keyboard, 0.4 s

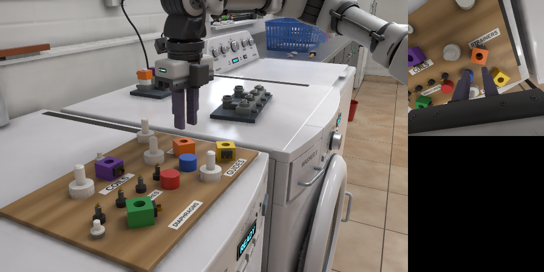R -35 227 667, -1 100 2, 65 -1 76, 24. Base. Camera 317, 0 36 93, 100 0 0

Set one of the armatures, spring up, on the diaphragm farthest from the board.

> a35 f2 s69 e6
